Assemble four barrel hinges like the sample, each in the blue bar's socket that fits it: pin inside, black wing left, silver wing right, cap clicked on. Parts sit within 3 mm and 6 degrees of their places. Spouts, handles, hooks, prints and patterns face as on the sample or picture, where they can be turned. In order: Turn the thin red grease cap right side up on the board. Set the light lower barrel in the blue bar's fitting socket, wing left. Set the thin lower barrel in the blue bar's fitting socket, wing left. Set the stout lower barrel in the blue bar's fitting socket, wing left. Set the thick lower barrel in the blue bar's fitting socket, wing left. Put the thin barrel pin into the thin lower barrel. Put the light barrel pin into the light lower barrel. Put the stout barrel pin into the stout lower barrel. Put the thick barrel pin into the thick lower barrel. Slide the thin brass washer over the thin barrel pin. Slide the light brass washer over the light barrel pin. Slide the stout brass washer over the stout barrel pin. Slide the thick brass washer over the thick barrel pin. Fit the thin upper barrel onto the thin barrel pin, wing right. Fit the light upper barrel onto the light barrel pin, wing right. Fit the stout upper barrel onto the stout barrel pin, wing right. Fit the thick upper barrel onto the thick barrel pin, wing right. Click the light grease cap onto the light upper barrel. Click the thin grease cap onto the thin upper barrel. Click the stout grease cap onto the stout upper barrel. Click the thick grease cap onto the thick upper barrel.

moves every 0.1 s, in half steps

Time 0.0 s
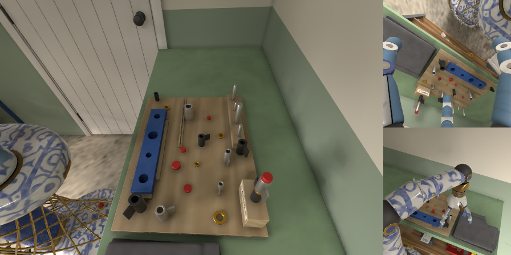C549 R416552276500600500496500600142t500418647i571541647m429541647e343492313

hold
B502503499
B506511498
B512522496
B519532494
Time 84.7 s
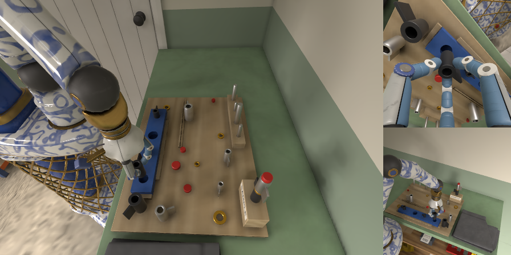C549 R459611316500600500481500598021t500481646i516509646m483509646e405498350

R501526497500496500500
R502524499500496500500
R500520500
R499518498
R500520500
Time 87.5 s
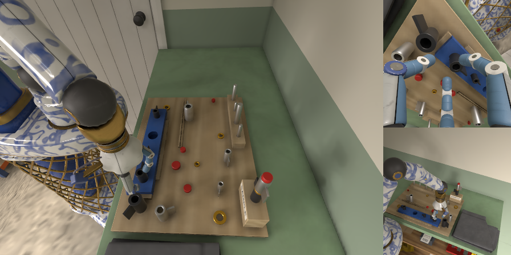C549 R459611307500600500478500598044t500470646i526515647m474515647e406500344

R500506435
R500512457498500501500
R500508481
hold
R500500500
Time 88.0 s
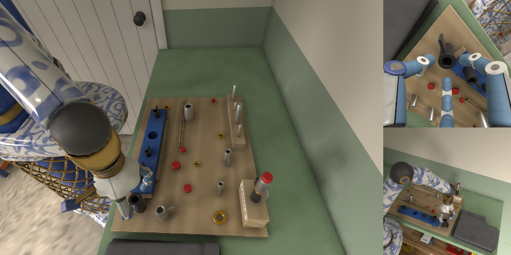C549 R460613297500600500478500598044t500470647i526515647m474515647e408503338

R500500500
R500502500i499499500m501500500
R500508500t500504499i495497498m506497498
R501518502t500501500i499499500m501499500
R502526499t500504499i495497498m505497498
R502530499t500499501i501501501m498501501
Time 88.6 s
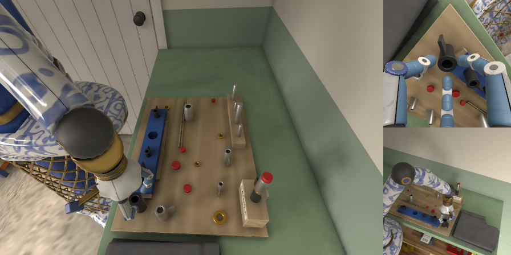C549 R460616297500600500478500598038t500472646i523513646m477513646e409504336

R500524500
R500516500
R500508500
hold
hold
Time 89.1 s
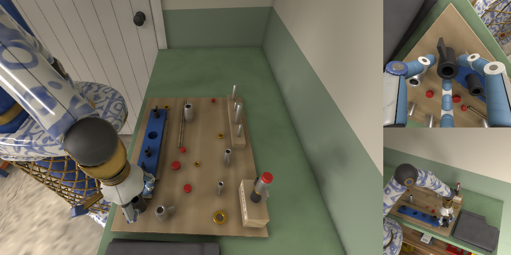C549 R460620297500600500478500598041t500471647i524514647m475514647e410505334

hold
Rt500506500i495497500m505497500
hold
Rt500506500m505497500
Rt500506500i499499500m505497500
Rt500501500m505497500
Rt500504498i495497498m504498498
